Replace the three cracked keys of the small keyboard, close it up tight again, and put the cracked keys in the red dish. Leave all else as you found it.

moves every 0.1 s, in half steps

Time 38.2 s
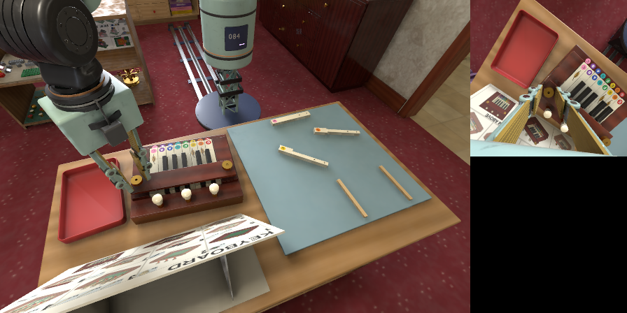C551 R442610327500600500573501568036e465469428

R500500500500582498500
R500502500500582500500
R500500500500582500500
R500500500500580500500
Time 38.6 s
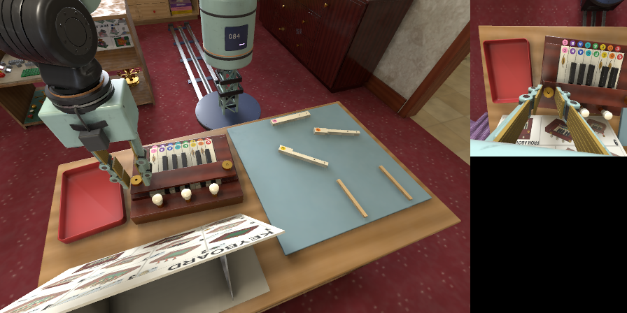C551 R443610327500600500599500513036e465469428

R500500500500572500481
R502500500500540500500
R500500500500502500500
R500500500500460500500
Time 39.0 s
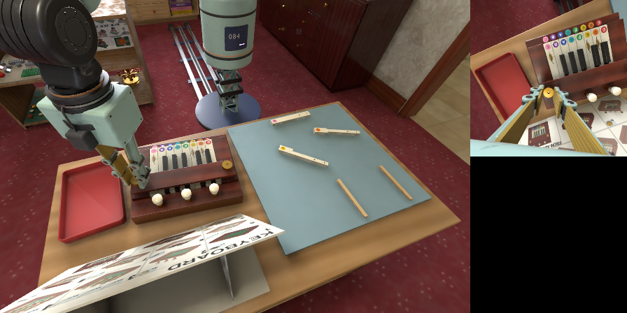C551 R442610327500600500598500483027e465469428

R500500500500430500500
R500500500500418500500
R500500500500416500500
R500500500500418500500
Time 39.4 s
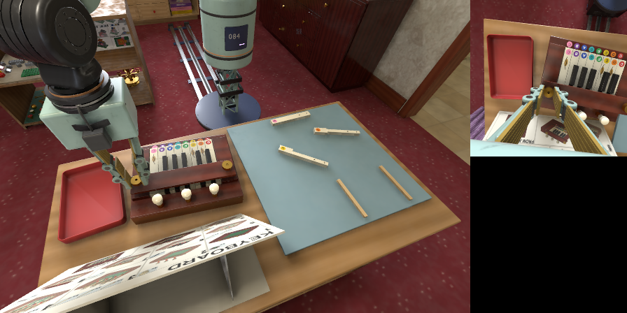C551 R442610327500600500593500538026e465469428

R500500500500418500500
R500500500500418500500
R500500500500418500500
R500500500500418500500
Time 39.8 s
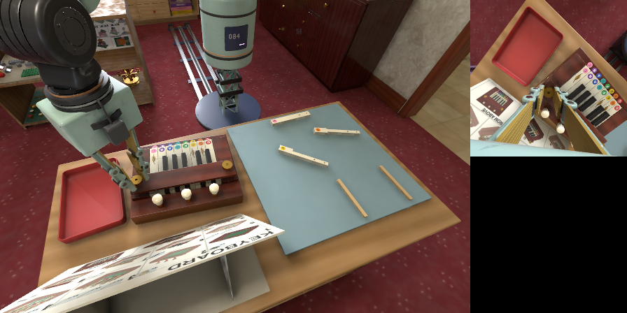C551 R442610327500600500554500584026e465470428

R500500500500418500500
R500500500500418500500
R500500500500418500500
R500500500500418500500
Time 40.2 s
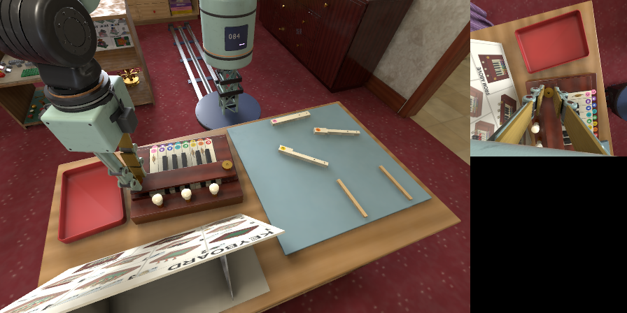C551 R442610327500600500495500600026e465470428

R500500500500418500500
R500500500500418500500
R500500500500418500500
R500500500500418500500
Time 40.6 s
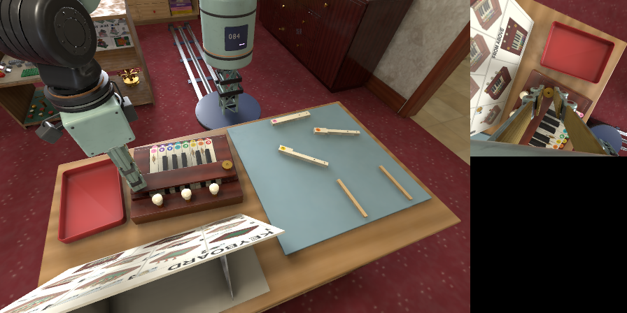C551 R442610327500600500438500579026e465470428

R500498500500418500500
R500498500500430500500
R500494500500460500500
R500494500
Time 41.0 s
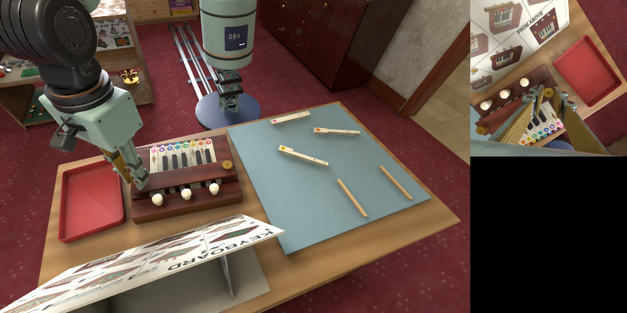C551 R442610327500600500409500541026e465469428

R500494500
R500498500500500500500
hold
hold
R500490500
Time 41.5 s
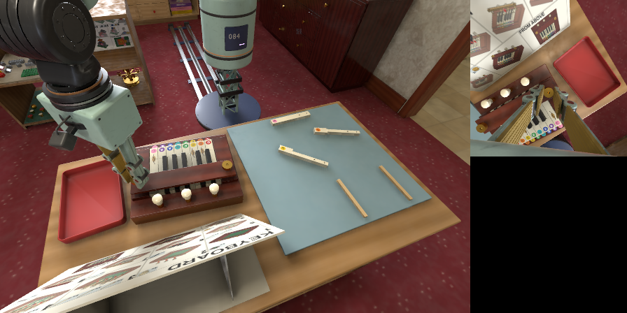C551 R443609327500600500409500541026e465469428

R500480500
R500474500
R504474501500504500500
R524468510500522500500
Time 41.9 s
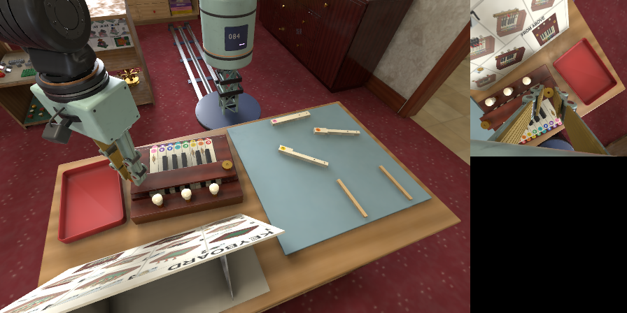C551 R443605327500600500409500542026e466466429

R550464521500542500500
R571472530500558500500
R582486533502566500500
R588494536502570499500
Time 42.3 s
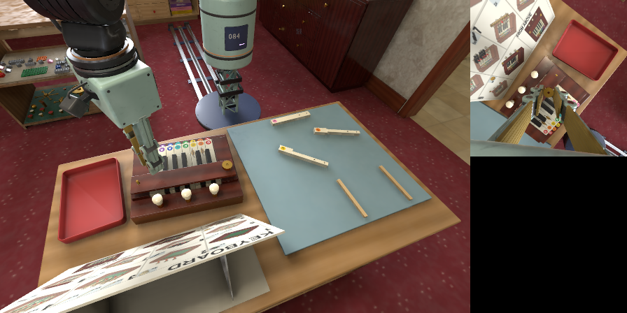C551 R456599332499600499432501574026e474455434

R588498536502572499500
R586498536502572499500
R586500534503572497500
R586498534503572497500
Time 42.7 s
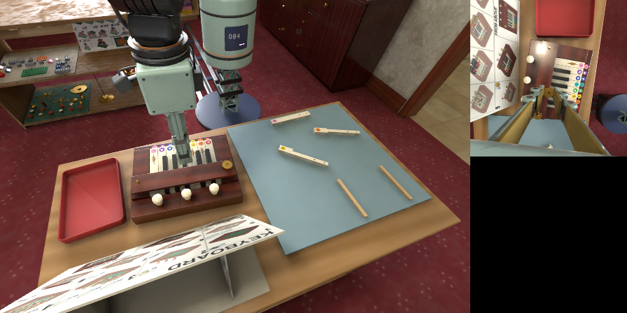C551 R475599340499600499480501598026e484447437

R586498534502572499500
R586500536502570499500
R586500536500570498500
R586500536500572498500
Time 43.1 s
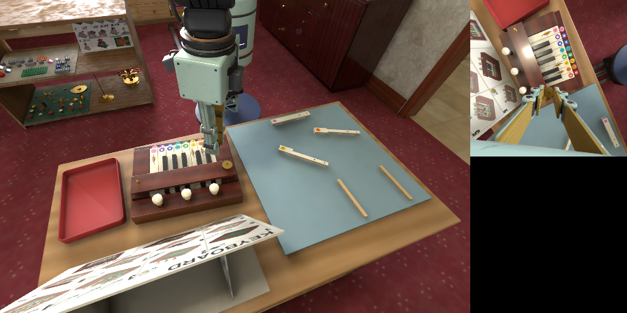C551 R493599348499600499533501595026e495441441

R586500536502572499500
R586504536503572497500
R584518534503570497500
R582534535502570499500
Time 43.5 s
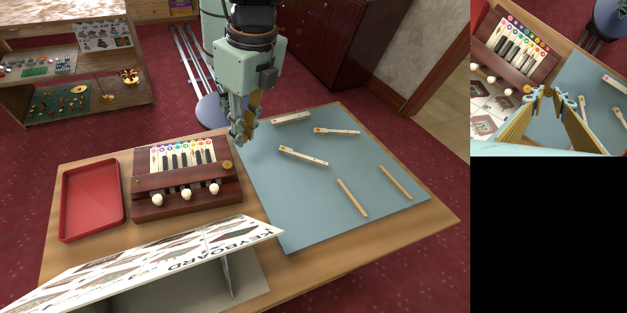C551 R511600355499600499576501565026e506437443

R571552528500560498500
R554568522500544498500
R532576514500528498500
R518576509500516498500
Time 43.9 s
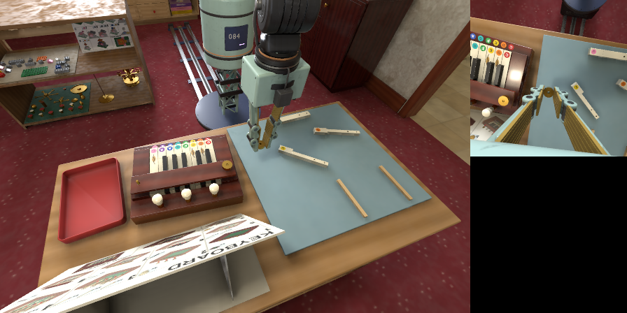C551 R523614360499600501594501534026e514443440

R507568504499506498500
R502562500
R500548500
R500534500498500500516
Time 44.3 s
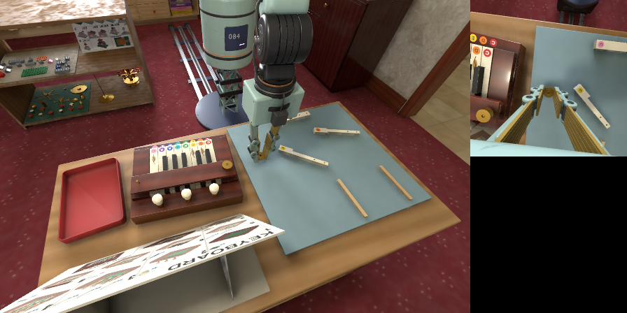C551 R524627360500600501595500532026e515452435

R500518500
hold
hold
hold
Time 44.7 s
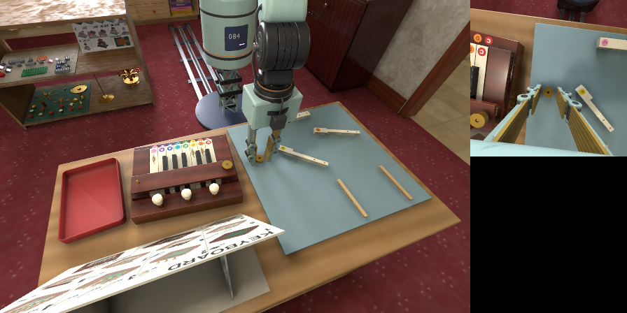C551 R524630360500600500595500532042e515453434

hold
R500488500
R500474500
R500462500
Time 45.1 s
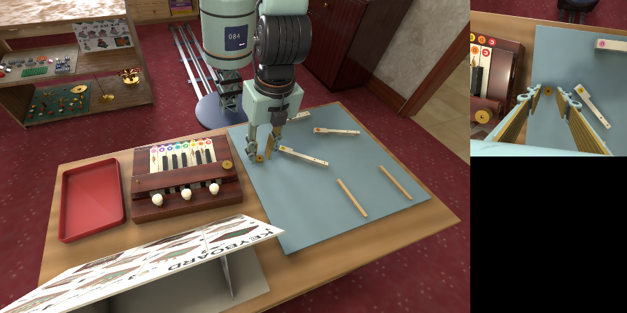C551 R524626360500600500595500532042e515451435

R498456500500502500500
R495432497500516500500
R492410492500532500500
R484416488502554500500
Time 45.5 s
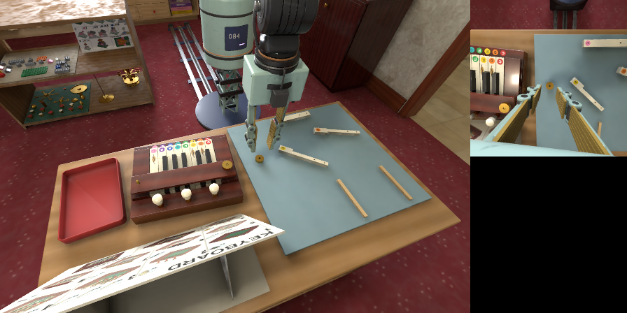C551 R523610359500600499599500516042e514442441

R481442485502570499503
R478464482502578499500
R478472482502580500500
R478482480502580500500
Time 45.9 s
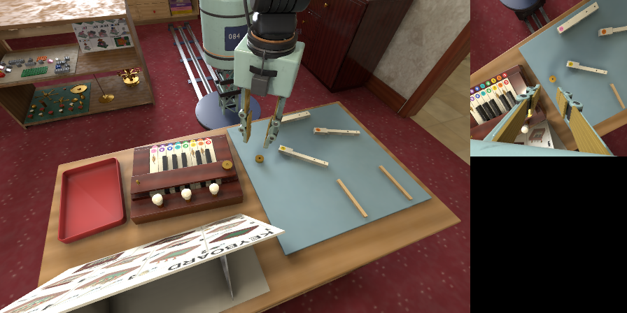C551 R519602356500600500591500459045e510439443

R478488482500580500500
R478492482500580500500
R479496484500578500500
R480498483500578500500
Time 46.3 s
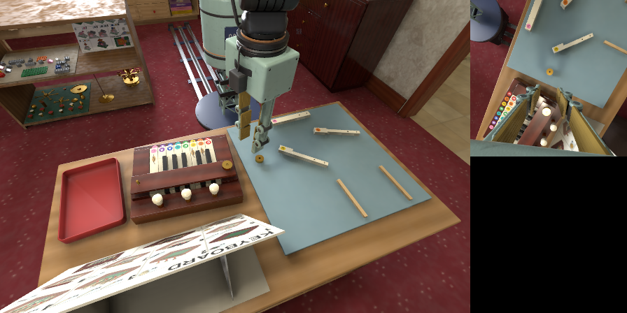C551 R514601352500600501553500415045e507440442

R478498482500580500500
R478498482500580502500
R478502482500580502500
R480502483498578500500
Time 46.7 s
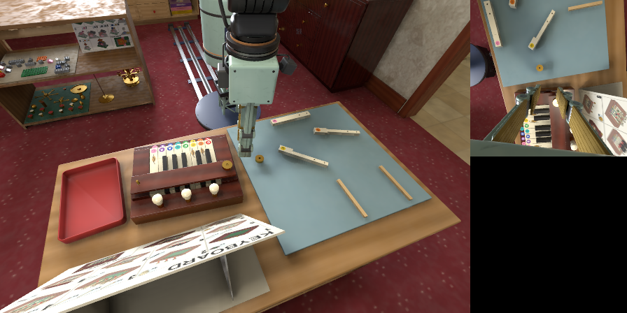C551 R509601348500600501495501400045e505442440

R477504484498578500500
R477502484500580500500
R480502483500580502500
R478504482500578502500
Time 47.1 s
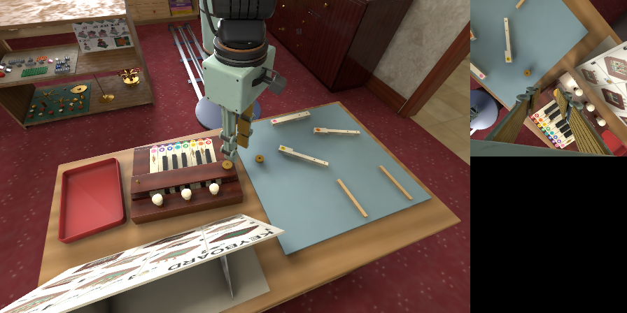C551 R505601345500600501440501420045e502445438

R480504483498578500500
R478506482498580500500
R479510484500576500500
R483514485500562502500
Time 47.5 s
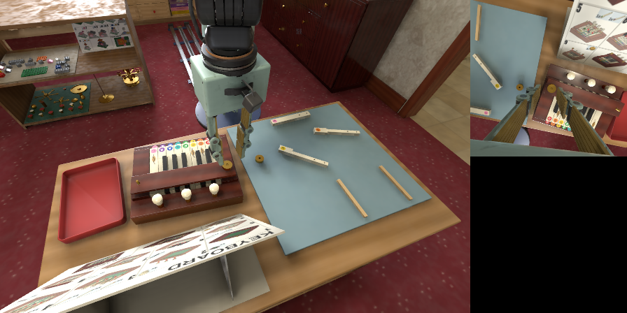C551 R500603341501600501406501465045e499448436

R486516488500544502500
R495510495498522501500
R498504500498506500500
hold
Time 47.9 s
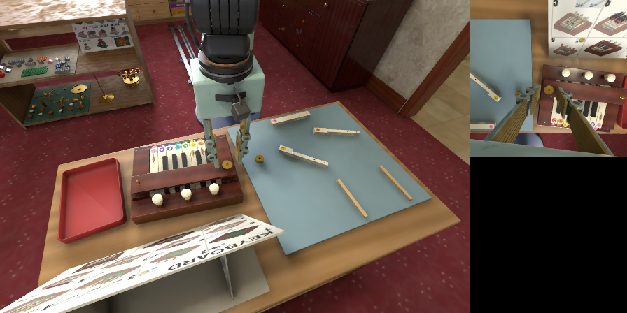C551 R499605340501600500402501479045e498450435

R498500500500500500500
R500500500
hold
R500502500
R500514500
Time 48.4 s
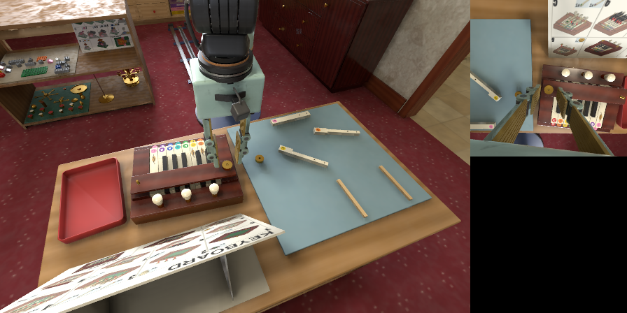C551 R499605340500600500402500479045e498450435

R500528500
R500532500
R500526500500500500472
R500512500
